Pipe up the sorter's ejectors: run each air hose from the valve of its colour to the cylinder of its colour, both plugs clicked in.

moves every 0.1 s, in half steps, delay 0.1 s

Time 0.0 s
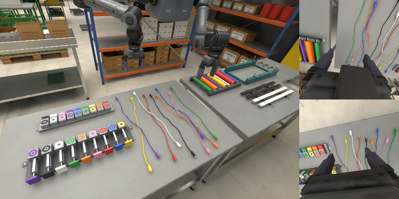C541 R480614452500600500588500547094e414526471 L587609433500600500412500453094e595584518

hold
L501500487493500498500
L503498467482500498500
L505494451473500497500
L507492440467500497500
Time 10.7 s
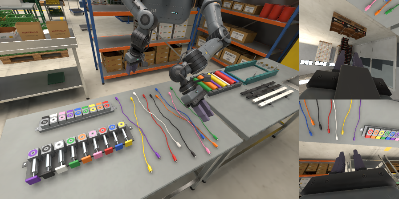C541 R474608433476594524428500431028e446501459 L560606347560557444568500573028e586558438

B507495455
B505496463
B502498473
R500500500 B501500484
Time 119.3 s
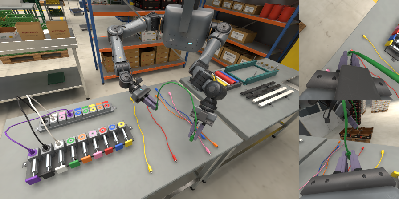C541 R510629384577534445442500419014e446577493 L546630340467582453419501558014e580605450

B524477445
B519482457
B512489473
L506500500 B506496488
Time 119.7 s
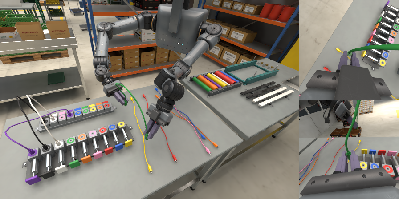C541 R473628389567534434430500428014e426577508 L502630340460582459428501570014e551605443

B507498488
B514494474
B523488457
B530483445
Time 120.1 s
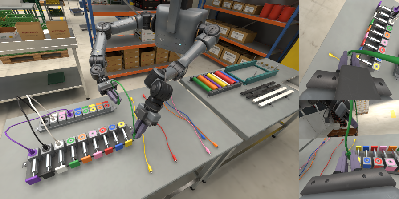C541 R462629391563534430426501433014e421577512 L487630341458582461433501574014e541606440

B534482439
B534484440
B530486447
B523489459
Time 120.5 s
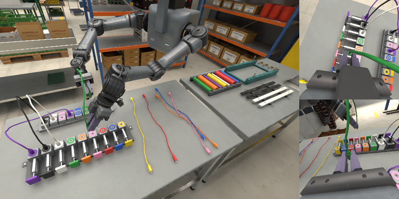C541 R425629401551534421416500446014e405577528 L443630347452582469446501584014e511605436

B511495476
hold
R512504498500500500500
R506502498
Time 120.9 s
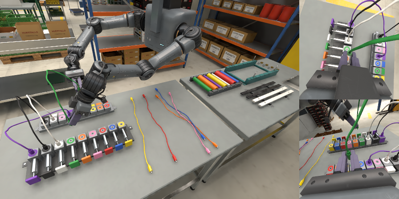C541 R410629408544534417412500453014e400577537 L422630353450582473453501588014e497605436

hold
hold
hold
hold
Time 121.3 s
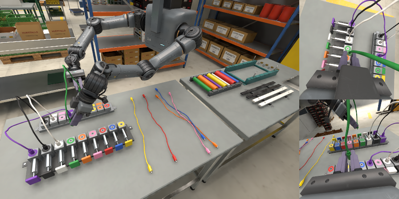C541 R410629408544534417412500453014e400577536 L423630352449582473453501588014e498605436

hold
hold
hold
R499514498 L499510498
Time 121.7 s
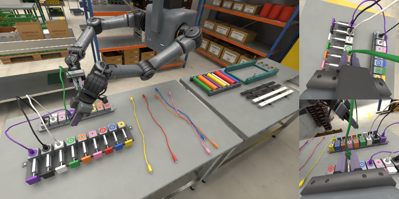C541 R410629408544534417412500453014e400577536 L423630352449582473453501588014e498605436

R497532497 L497524497
R497556497 L496542495
R498570494 L494556496
R506566483 L484552491
